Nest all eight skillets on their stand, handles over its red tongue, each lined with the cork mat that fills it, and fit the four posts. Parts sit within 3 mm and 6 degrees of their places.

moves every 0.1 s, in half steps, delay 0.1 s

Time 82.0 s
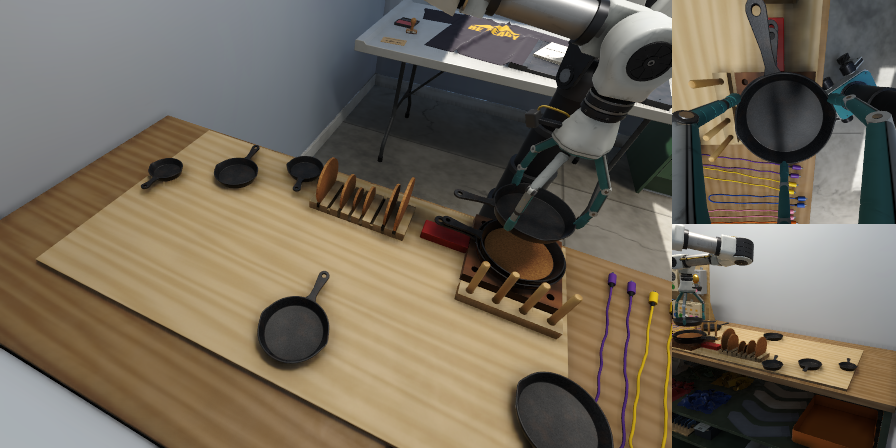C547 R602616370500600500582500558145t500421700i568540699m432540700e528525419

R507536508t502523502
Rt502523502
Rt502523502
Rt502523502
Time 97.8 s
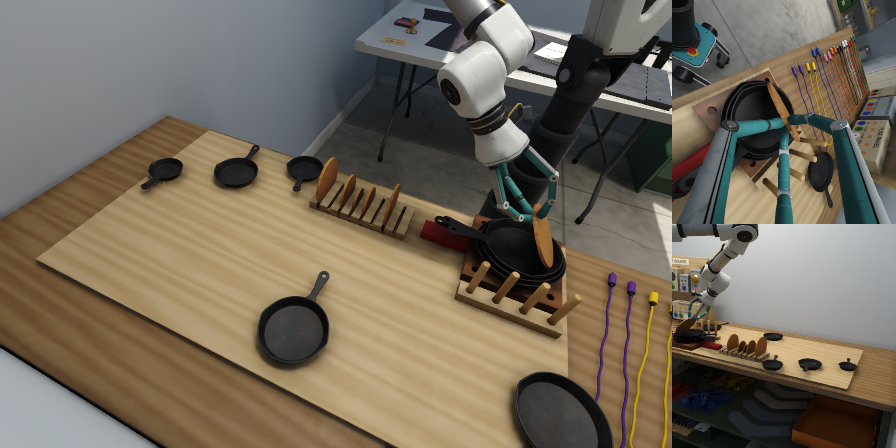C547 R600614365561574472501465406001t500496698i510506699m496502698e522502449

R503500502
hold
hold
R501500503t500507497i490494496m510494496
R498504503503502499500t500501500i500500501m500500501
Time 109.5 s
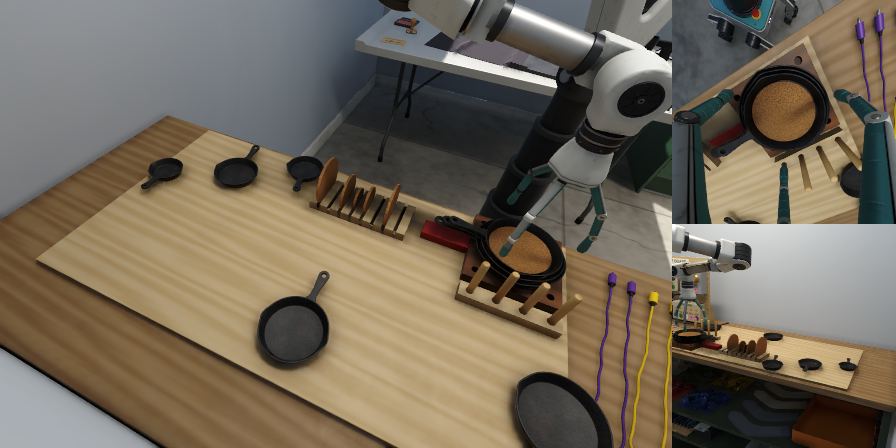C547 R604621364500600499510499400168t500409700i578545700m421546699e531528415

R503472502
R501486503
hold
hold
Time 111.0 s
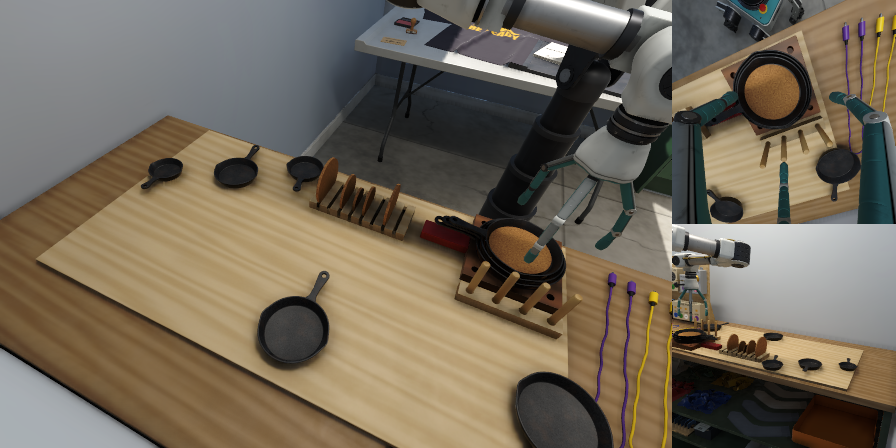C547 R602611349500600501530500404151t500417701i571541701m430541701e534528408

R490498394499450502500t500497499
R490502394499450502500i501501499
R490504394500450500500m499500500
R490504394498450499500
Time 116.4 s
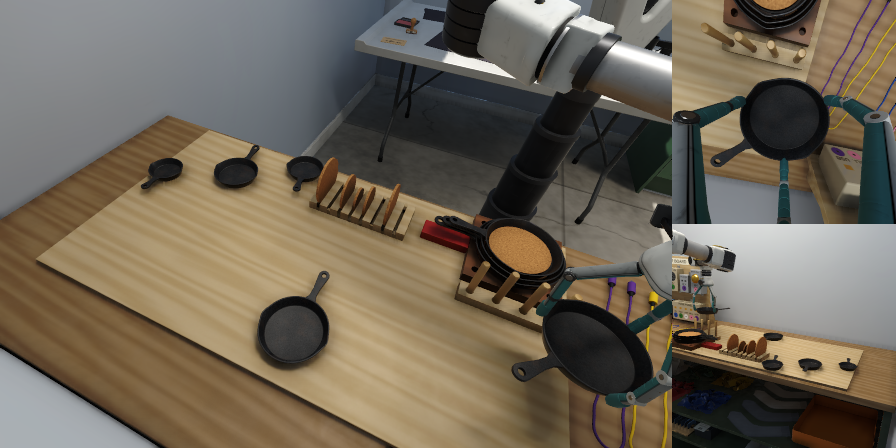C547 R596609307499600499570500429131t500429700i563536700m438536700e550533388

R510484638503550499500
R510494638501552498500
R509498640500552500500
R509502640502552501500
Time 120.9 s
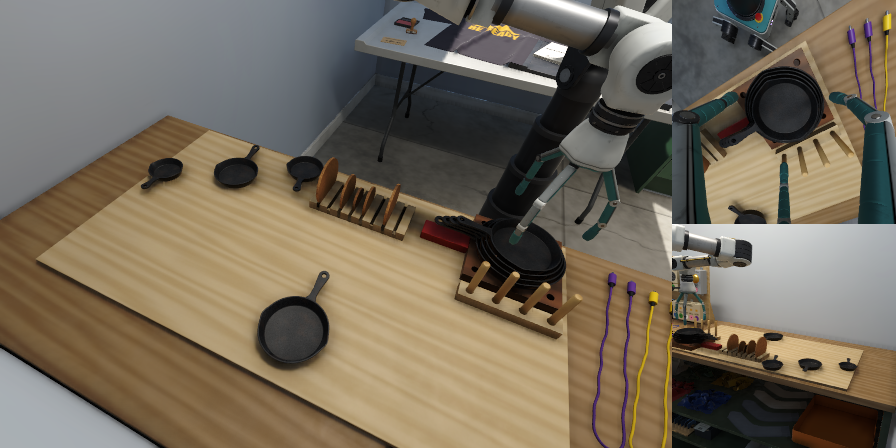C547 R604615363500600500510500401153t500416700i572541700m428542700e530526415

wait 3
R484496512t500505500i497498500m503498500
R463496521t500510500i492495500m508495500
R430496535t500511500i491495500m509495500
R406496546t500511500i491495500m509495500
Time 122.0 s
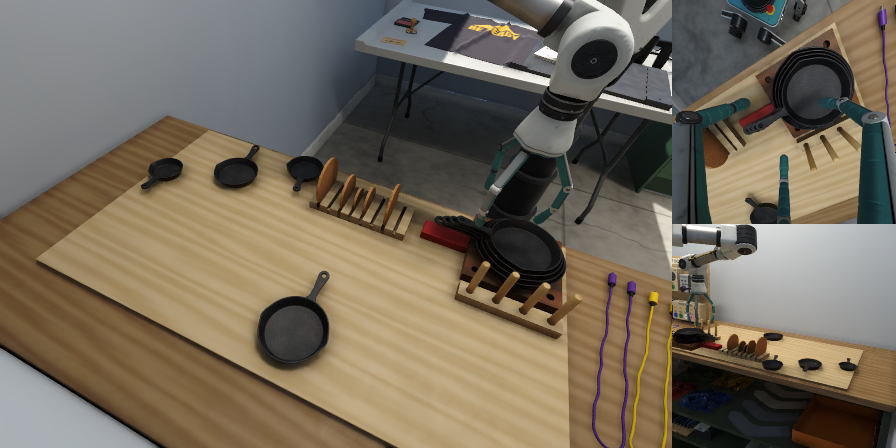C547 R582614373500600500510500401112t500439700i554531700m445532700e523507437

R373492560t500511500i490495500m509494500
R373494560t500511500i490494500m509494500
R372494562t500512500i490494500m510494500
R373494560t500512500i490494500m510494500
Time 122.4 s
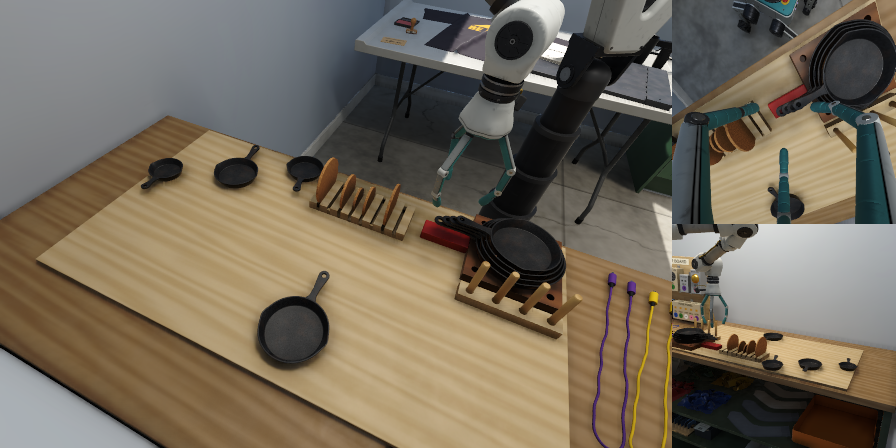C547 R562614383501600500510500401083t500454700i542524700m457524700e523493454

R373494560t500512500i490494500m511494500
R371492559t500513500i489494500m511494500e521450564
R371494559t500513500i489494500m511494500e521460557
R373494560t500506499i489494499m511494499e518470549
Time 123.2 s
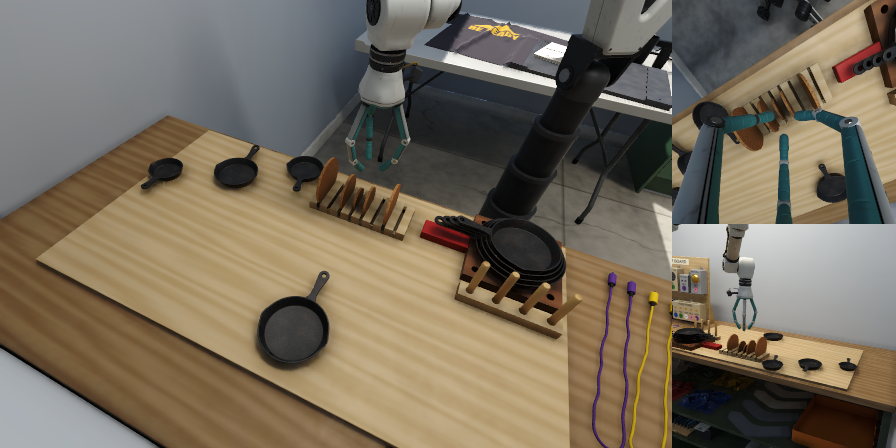C547 R520613402501600500510500401035t500477699i521513699m478512699e530479473

R401494546t500502500i496498500m505497499
R425496536t500498500i501500501m499501501
R456496521t500499500
Rm498501501
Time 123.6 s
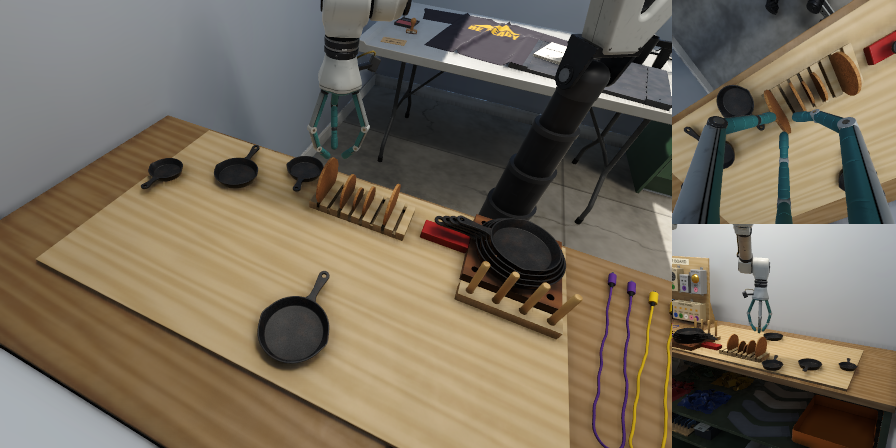C547 R503612409501600500510500401030t500479699i518511699m482511699e530479476

hold
hold
hold
hold
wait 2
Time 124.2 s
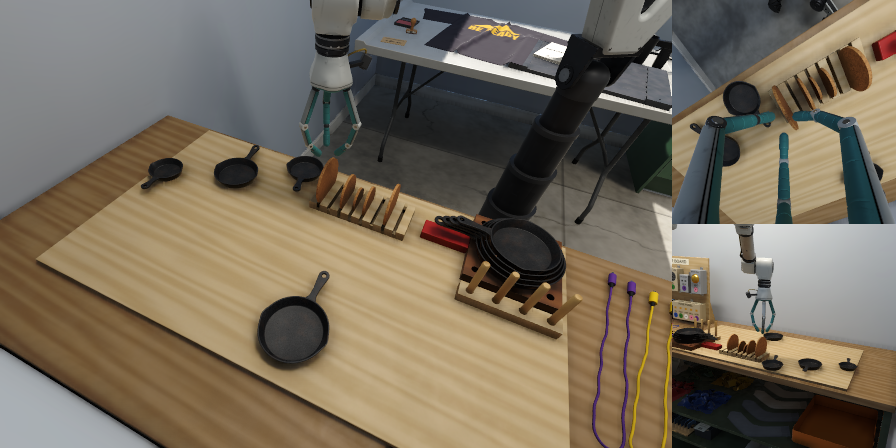C547 R502612410500600500510500401032t500478699i519511699m480511700e530479476

hold
R504498497
hold
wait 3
R502510501500502500500t500504500i496498500m504498500
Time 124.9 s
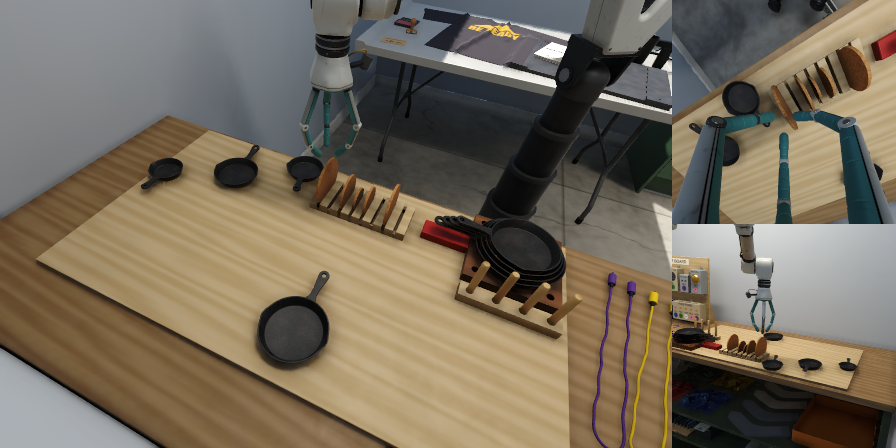C547 R502612409500600500510500401032t500478699i519511699m480511700e530479475

R501522498t500504499i495497499m506497498
R501536498502502501500t500501500i499500500m502499500
R501544498t500501500i498499500m502499500
R502542501t500507498i492495497m508495497
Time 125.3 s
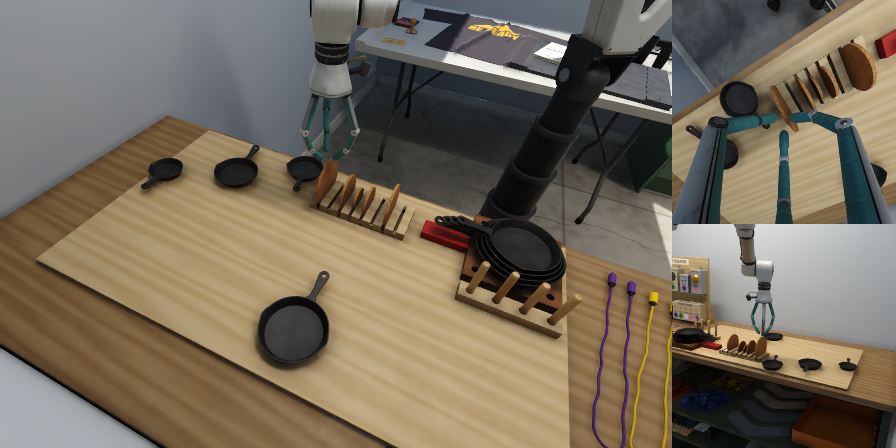C547 R502617409500600501509501400025t500481699i516509699m484509699e529481472

R502534501t500501500i499499500m501499500
R503522502t500505499i494496498m507496498
Rt500497501i505503502m495503502
Rt500498501
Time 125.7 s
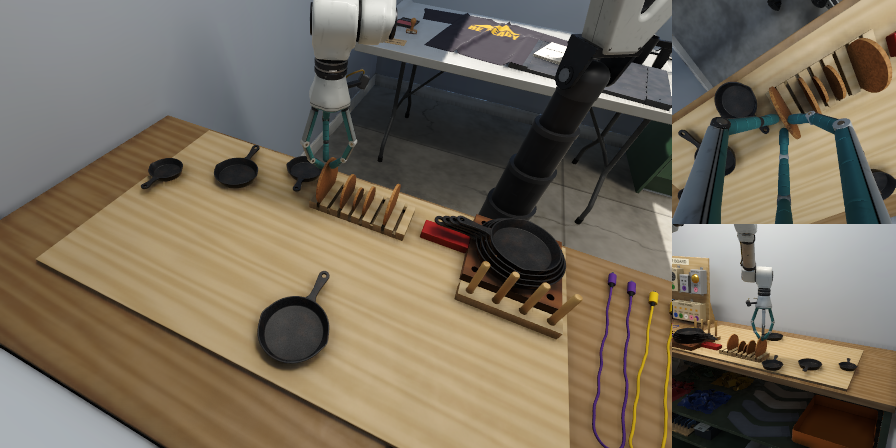C547 R502622409500600501509501400013t500486698i511506698m490506698e528483470

Rm495503502
Ri501501501
R503498499
Rt500504500i496498500m504497500
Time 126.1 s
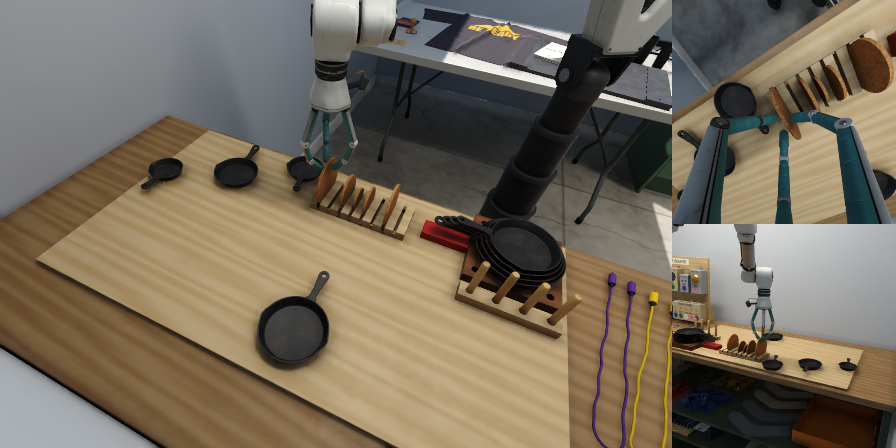C547 R502622409500600501509501400022t500483699i515509700m485509700e528483470

R504498497i495497500
R505496498t500505500m505497500
Rt500504500i496498500m505498500
Rt500504500i496498500m505498500
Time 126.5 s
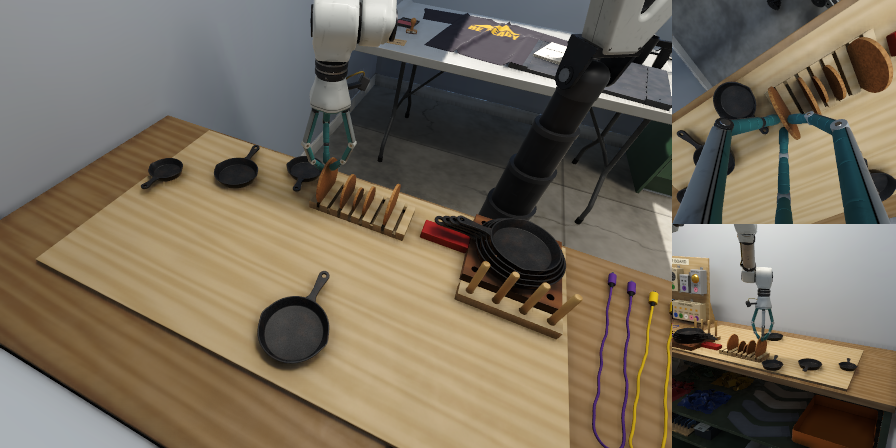C547 R502622409500600501509501400011t500488699i511506700m490505700e527483470

Rt500505500i495497500m505498500
Rt500505500i500500499m501500500
Rt500505500i500500499
Rt500505498i490494496m509495497
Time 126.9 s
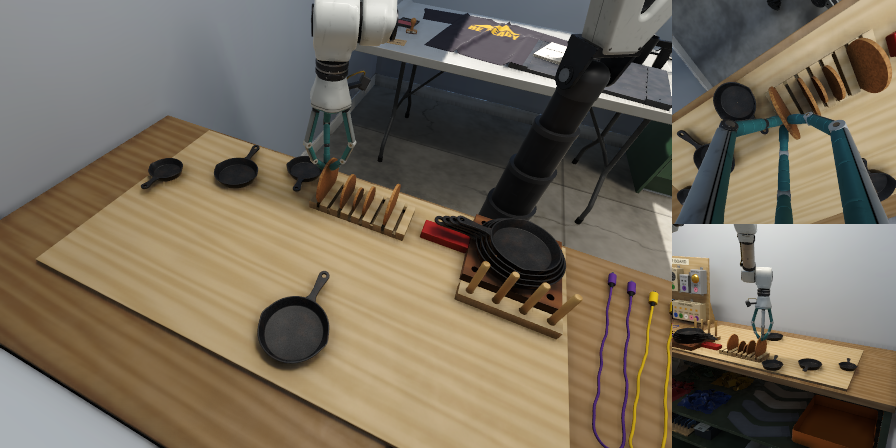C547 R502622409500600501509501400006t500494700i511507700m492504700e528483470

R502494501t500510495i482489493m516491493
R502482501t500514493i476485489m521488490
R502462501m519491491
R504436500497500496500i477486490m519490491e511488534
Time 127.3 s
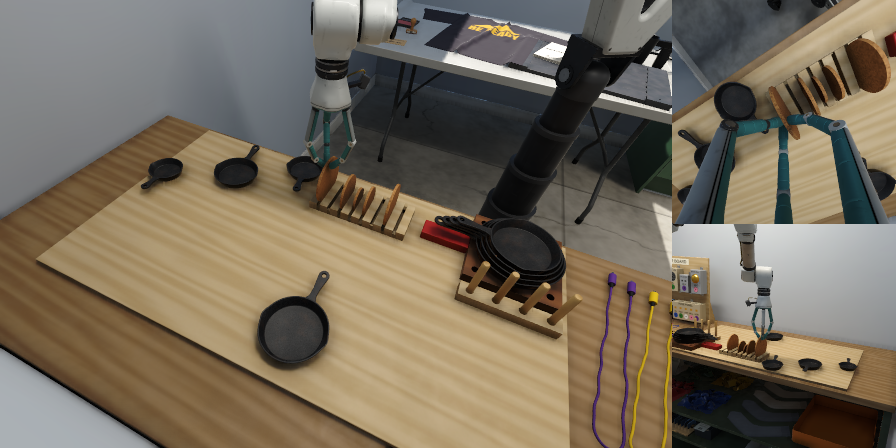C547 R502620409500600501509501400001t500494698i509506699m496501699e528482471

R507406499495500493500e518484551
R520386493492500486500
R543378485490500481500
R572392469489500478500
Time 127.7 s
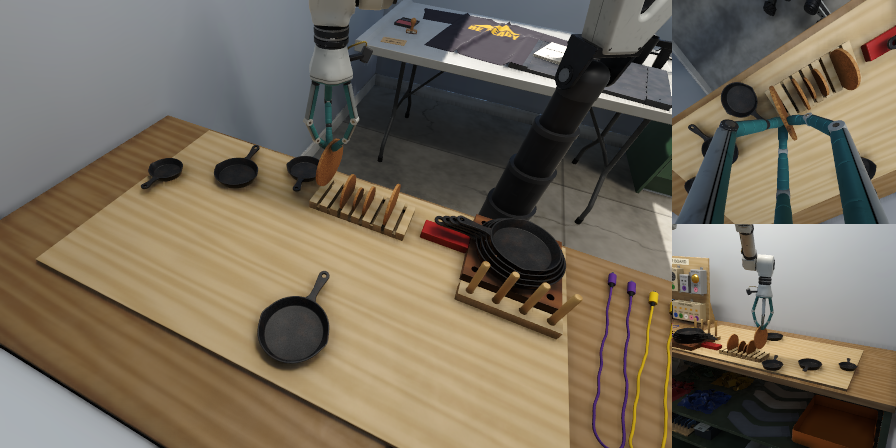C547 R504604408506600497509496400001t500494698i508506700m495501699e532478480

R598418456489500475500
R616450448489500475500
R625476444489500475500
R630498442490498476500
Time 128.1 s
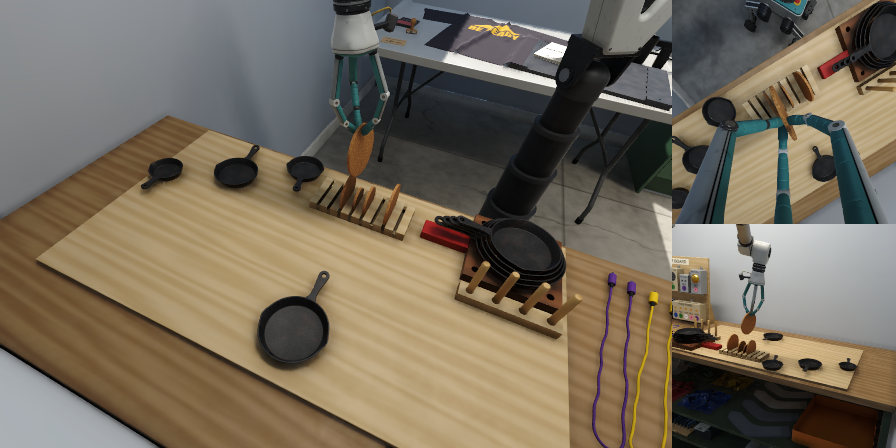C547 R522594400518598490508489401001t500494698i508506700m495501699e534477485

R633512441490498476500
R633520441490500476500
R633524441489500475500t500513495i479485490
R630524442489500475500e475544463
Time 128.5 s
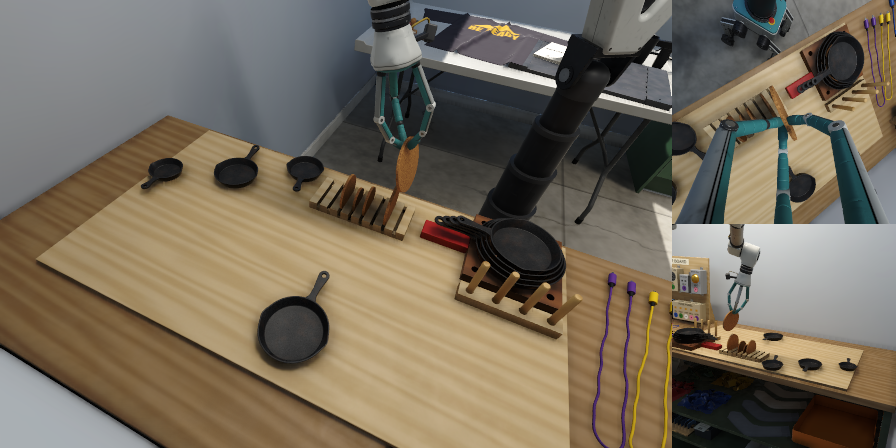C547 R544596390531594485506482402001t500494698i508506700m495501699e531481480

R632526443489500475500e473546458
R633526441490500476500e473546450
R633526441490500476500
R633526441490500476500
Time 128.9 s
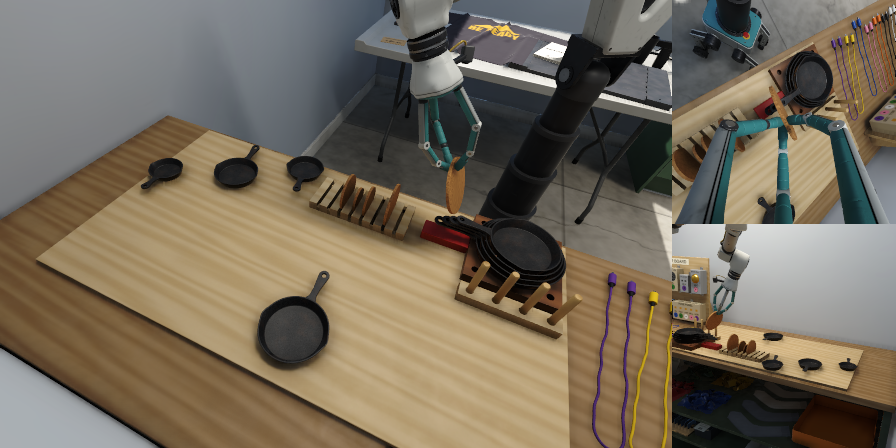C547 R566600380543588480504476403001t500494698i509505700m495501699e527488473

R632528443489500475500
R630530442489500475500
R628534443489500478500i478485489
R614536451491500479500
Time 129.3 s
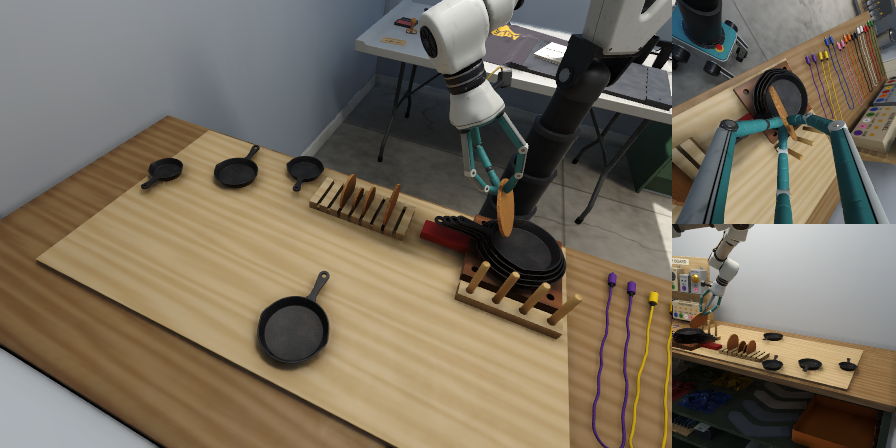C547 R587605370554580475500470405001t500494698i509505700m495501699e523495460

R589536463494500483500
R559530476495502488500
R534518489497502494500
hold
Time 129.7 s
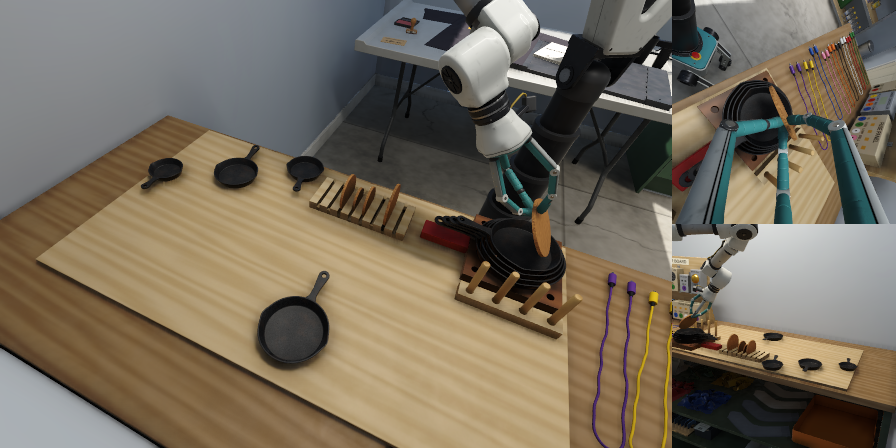C547 R599610364560575473497468405001t500494698i509505700m495501699e522501451

hold
hold
Rt500512496i478484489
hold
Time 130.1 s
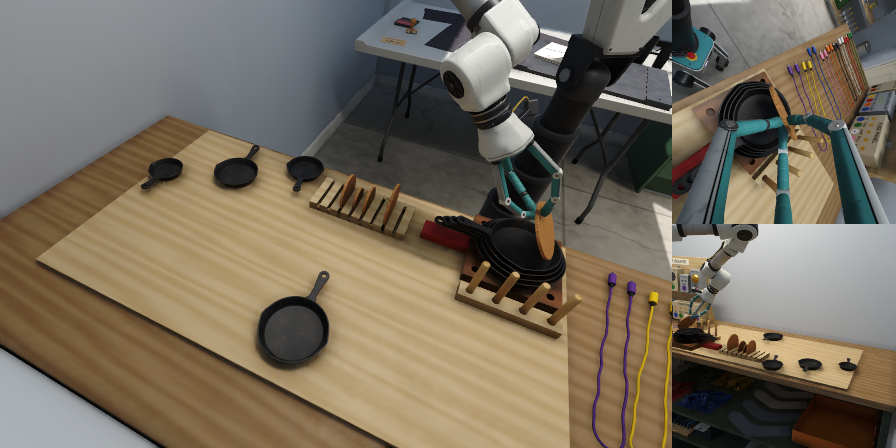C547 R599610364561575472497467406001t500494699i509505700m495500699e522501450

hold
hold
hold
R503498504
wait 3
R506502501497496501500
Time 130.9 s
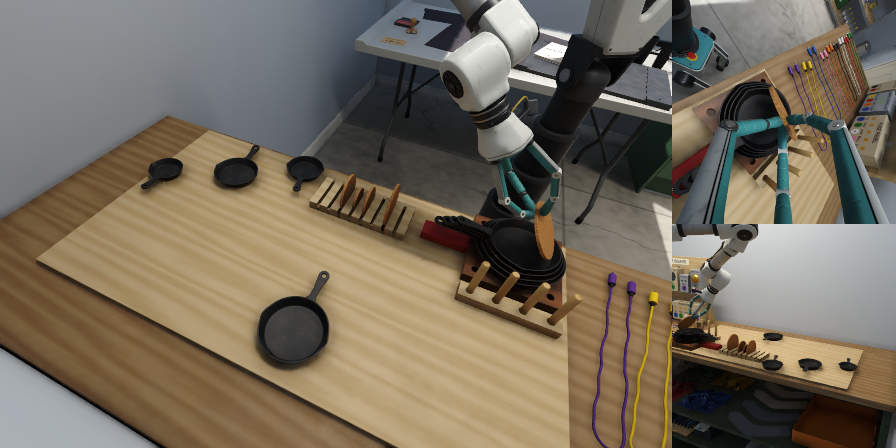C547 R599610364561575472497467406001t500493699i509505700m495500699e522501450

R508506502494492503500
R511514501491490504500
R511518501491488504500
R511522501
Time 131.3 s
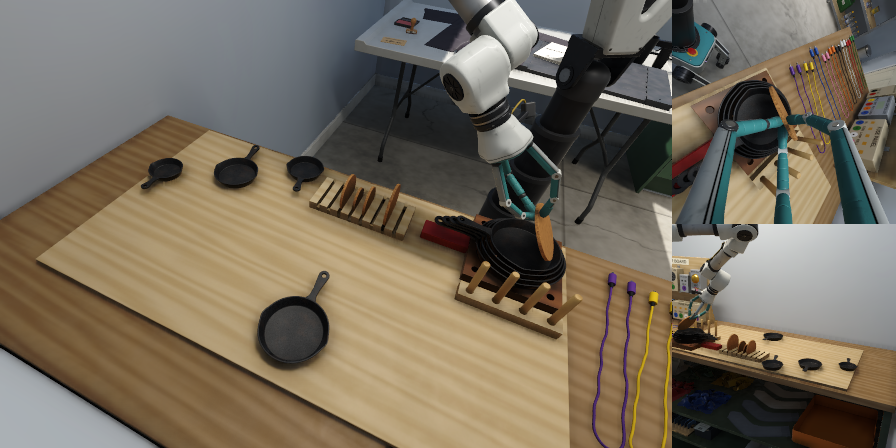C547 R600613364561574473503463407001t500493699i509505700m495500699e522502449

R506520501
R503514502
hold
hold
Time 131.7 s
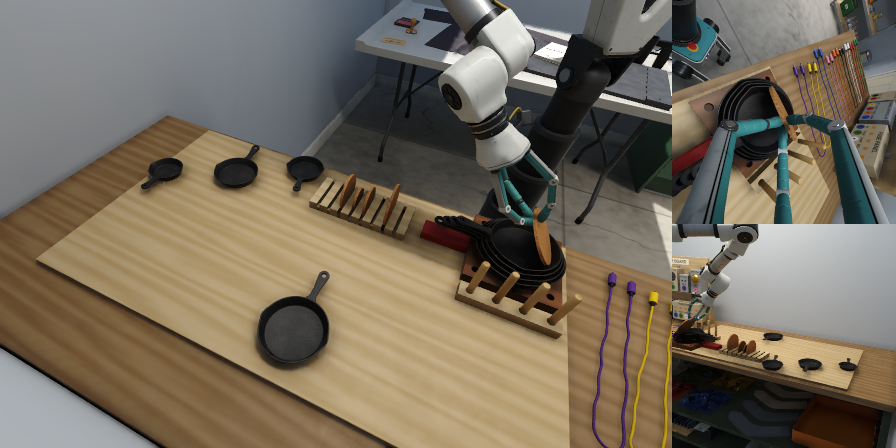C547 R600615364561574473504462407001t500493699i509505700m495500699e522503447

hold
R503500502500502500500t500510496i484488492m515493493
R501504503503504499500t500503499i494496498m505498498
R496508507506508497500t500499500i501500500m499500500
R491514509509510496500t500499500i501501500m499501500
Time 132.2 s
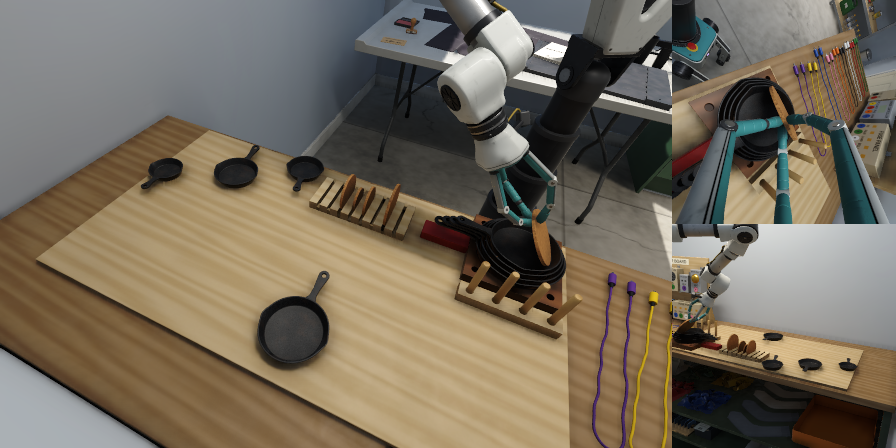C547 R600616364561574473502464407004t500492699i510505700m494500699e522503447

R485524510506510497500t500498500i501501500m499501500
R480532512t500498500i501501500m498501500
R477540512t500494500i504502500m494504500
R479544513t500494500i505503499m493506500
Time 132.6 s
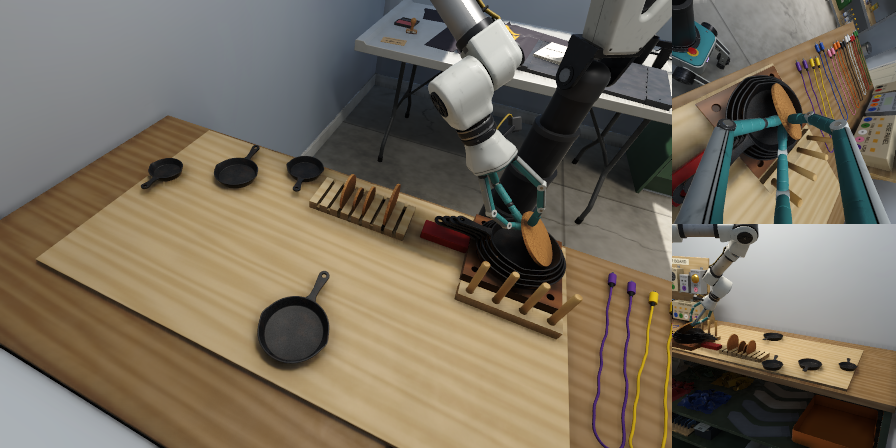C547 R596621366561574472498466406010t500488699i512507700m491502699e522504447

R483542511t500495500i502502499
R483536511m498503501
R480518512i499499500
R476496514m500501500
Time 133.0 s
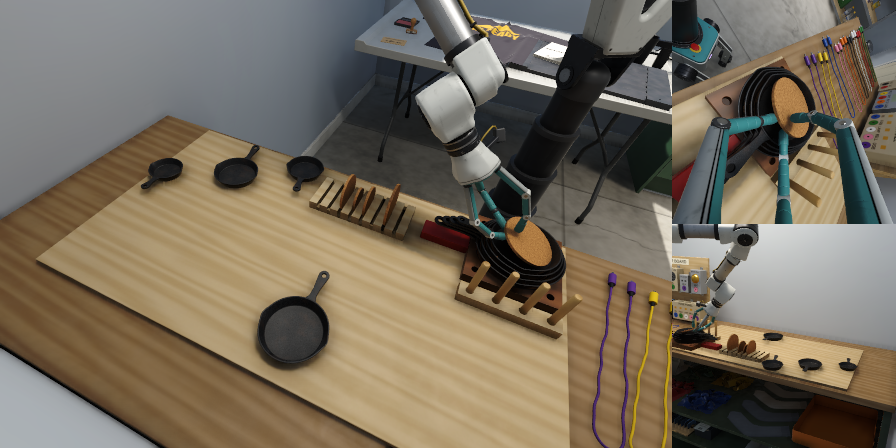C547 R592627368561574472498466406020t500483699i515508699m486508700e522506445

R473466515
R475442516
R482432513e501476556
R487438511e502482549
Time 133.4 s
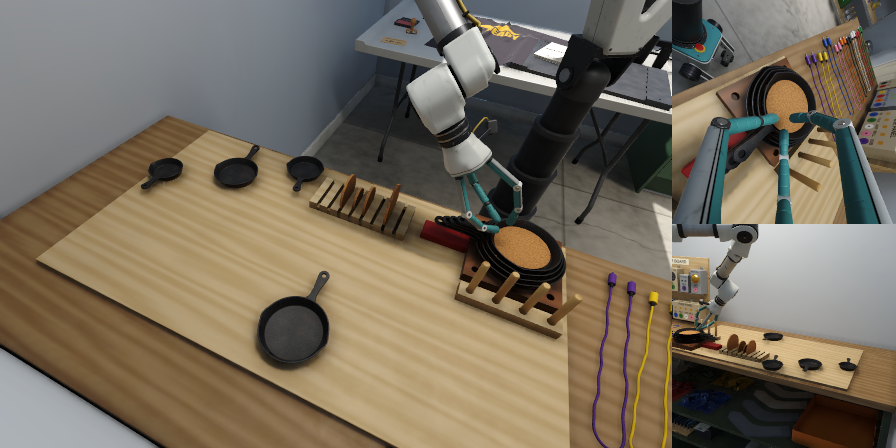C547 R588619370561574472498466406020t500483699i514508699m486508699e522502452

R494456506e501492535
hold
hold
R502496501
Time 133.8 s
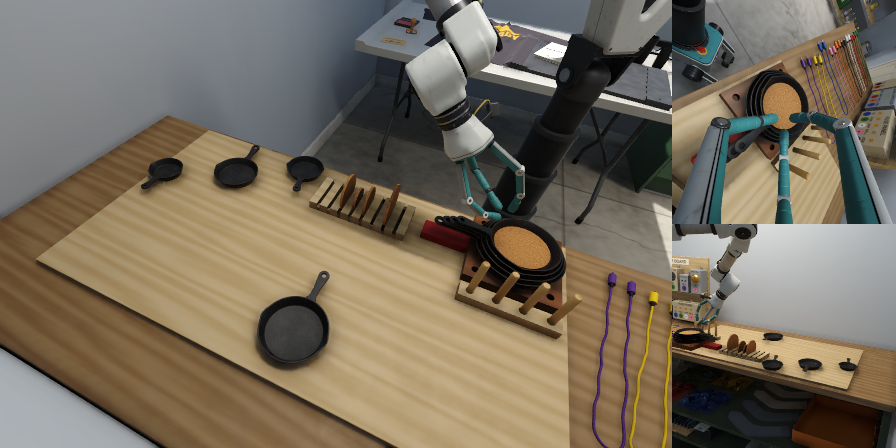C547 R587615370561574472498466406020t500483699i514508699m486508699e522500457

hold
hold
hold
R497492496501506503500t500497500i503502500m497502500
R490486490503512506500t500491500i508505500m492505500
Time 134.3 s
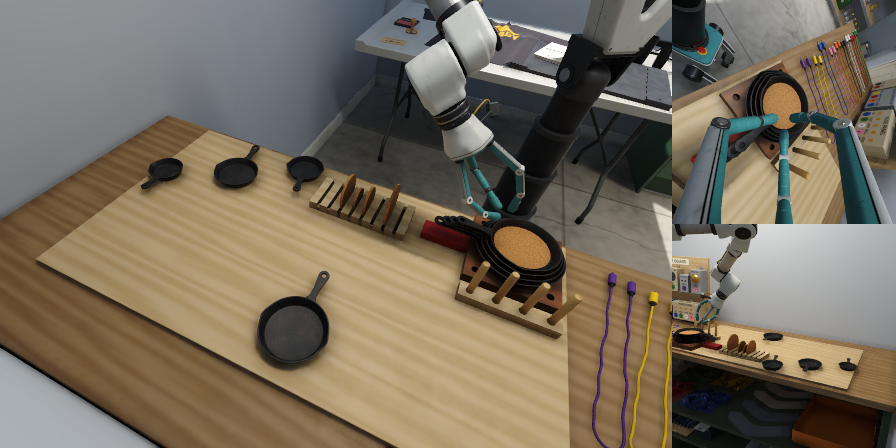C547 R587615370561574472497466406021t500483699i515508699m485508699e522500457

R476486477505524512500t500486500i512507500m488507500
R464490466507532516500t500484500i514508500m485508500
R456496455509540517500t500484500i515509500m485509500
R452500451509542517500t500484500i515509500m485509500
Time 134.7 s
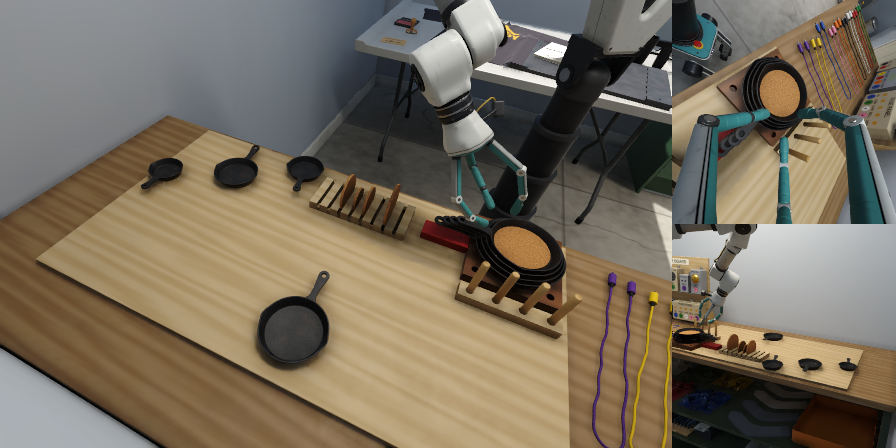C547 R579614364548581466483470406066t500460699i534520699m466520699e523495455

R452502446510544515500t500483500i515509500m485509500
R452504446510546515500t500483500i515509500m485509500
R450504445513546514500t500484500i515508500m485508500
R449508447513546514500t500484500i515508500m485508500
